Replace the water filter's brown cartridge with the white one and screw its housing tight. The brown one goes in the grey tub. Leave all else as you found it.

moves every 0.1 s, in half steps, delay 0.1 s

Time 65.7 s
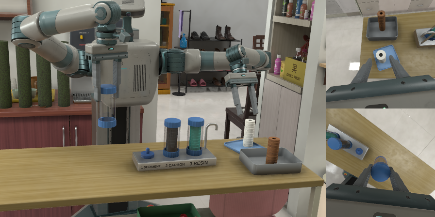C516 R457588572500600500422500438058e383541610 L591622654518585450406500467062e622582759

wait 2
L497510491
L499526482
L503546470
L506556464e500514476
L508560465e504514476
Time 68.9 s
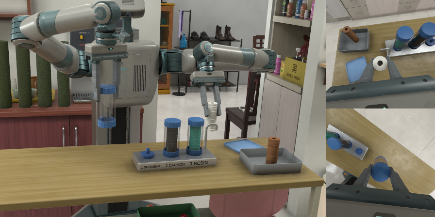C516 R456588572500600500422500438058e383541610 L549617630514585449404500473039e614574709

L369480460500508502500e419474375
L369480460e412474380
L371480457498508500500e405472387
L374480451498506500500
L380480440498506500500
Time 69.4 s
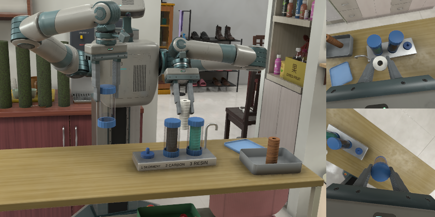C516 R456588572500600500422500438058e383541610 L519613620512585448402500478039e592566677

L390480427500506502500
L403480413500506502500
L415480401498506502500
L424484396498506500500
L433492398498506500500e425500453
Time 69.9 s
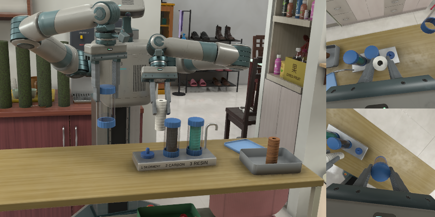C516 R456588571500600500422500438058e383541610 L500610604510585448402500482039e576564664

L449516415
L464540435496504501500
L480554462
L493552483
L501534496
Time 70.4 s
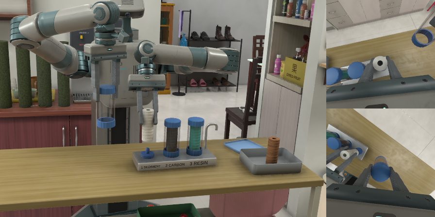C516 R456588571500600500422501438058e383541610 L490616589508585447401500484039e563567656

hold
hold
hold
hold
hold
hold
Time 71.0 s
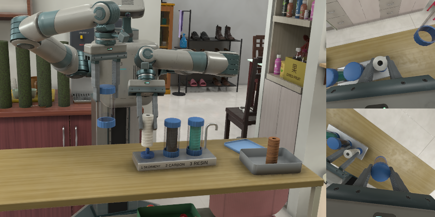C516 R456588571500600500422501438058e383541610 L490619588508584447401500485039e563570655

hold
L503498505
hold
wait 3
L501506504
L501514504
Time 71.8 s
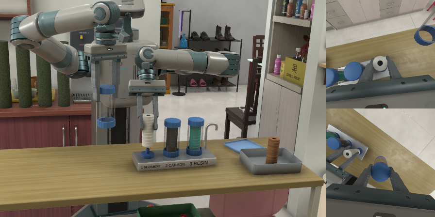C516 R456588571500600500422501438058e383541610 L491620588508584447401500485039e564570655

L502522502
L502524502
L504524503
L504522503
hold
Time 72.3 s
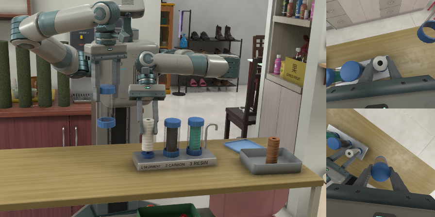C516 R456588572500600500422500438058e383541610 L491624588508584447401499484039e564573655

L502514502
hold
hold
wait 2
L502514502
L502520502
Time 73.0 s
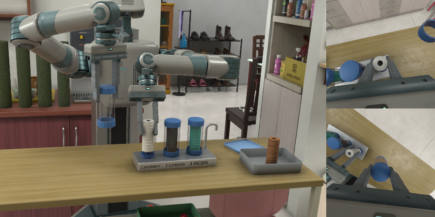C516 R456588572500600500422500438058e383541610 L491624588508584446401499484039e564573655

R502498502 L502526500
L502530498
L503532496
L503532496
L503530496
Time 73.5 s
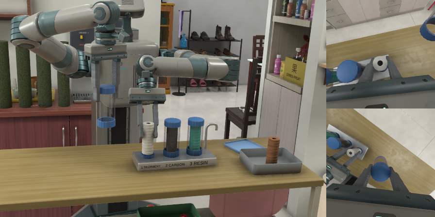C516 R456588572500600500422500438058e383541610 L491627588508584447401499484039e564575655

L503532494
hold
hold
L502522498
L502512500
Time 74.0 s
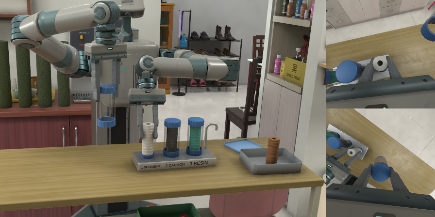C516 R456588572500600500422500438058e383541610 L491627588508585447401500485039e564576655

L502504502
L501496504
hold
hold
hold
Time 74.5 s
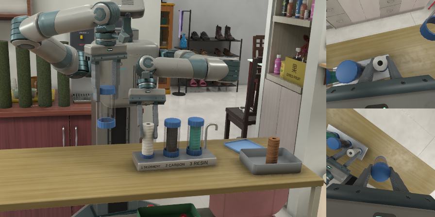C516 R456589571500600500422501438058e383541610 L491627588508585447401500484039e564575655

L501496504500500500520
hold
hold
hold
L499488508
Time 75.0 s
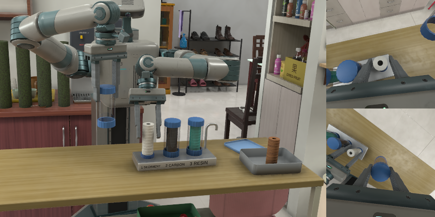C516 R456588572500600500422500438058e383541610 L491627588508585447401500484059e564575655

L499474518
L497450532e505464507
L498426548
L507410560500506500500
L521404568500512500500
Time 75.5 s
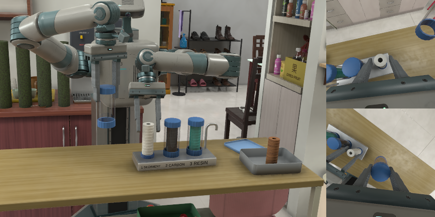C516 R456588571500600500422501438058e383541610 L491618594508584447401499485059e566567657

R511496510500494500500 L548414565498522500518
R527496519500486500500 L576434559498532500500
R551494535500470502500 L596458548498540500500
R577492551500450502500 L610478536498544500500
R595490564500434500500e570492493 L613492528498544502500
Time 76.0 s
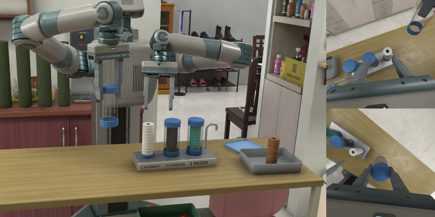C516 R461588575500600500429500430058e387541609 L503604605497584445400500505077e586564672

R606490570500426500500e582490495 L614498525498544502500
R606490572500432498500 L612500524498544502500
R602490569500446498500 L610500524498544500500
R586498558500466498500 L600504520496540499500
R564510545 L581508513496534499500
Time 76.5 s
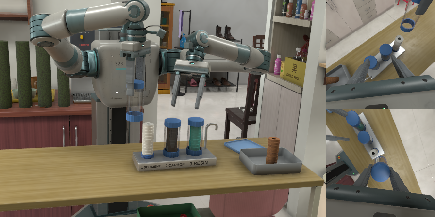C516 R483586588500600500468500405058e404539608 L527604610479583448407499536077e607574695

R538516528 L554516505498526500500
R518512515 L525524494
L506526489500508498500
R498498502500500500500
R496498501
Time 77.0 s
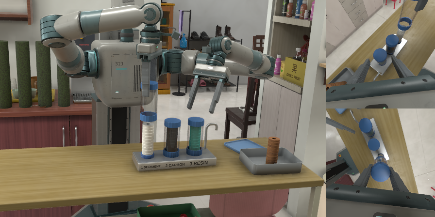C516 R490589593500600500472500404058e408539608 L536608610471582450413500550077e611580701

hold
hold
hold
hold
L494498499e498494498
Re504498501
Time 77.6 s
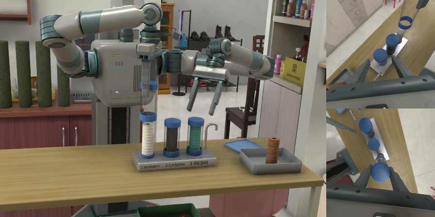C516 R490589593500600500472500404058e408539608 L536608610472582451413500550077e611580701

hold
hold
hold
hold
hold
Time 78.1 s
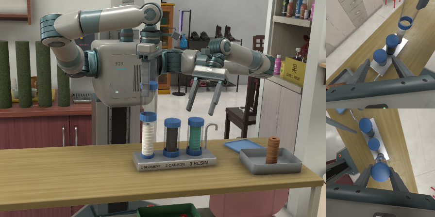C516 R490589593500600500472500404058e408539608 L536608609472582451413500550077e611578701

R500512500 L493512495
R500526500 L488526486
R500544500 L482544475
R500556500 L479556466
R498572502 L477558466
R498586502e493544483 L479552468498500502500
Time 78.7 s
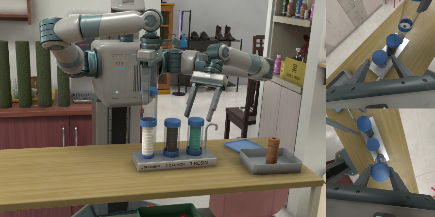C516 R490595593500600500472500404058e407542607 L534615606472582451413500550077e609582698

R497596504e493548483 L484540475
R497596504e495548483 L486530484
R499582504 L491516491
R498562502
R498536502 L498500500
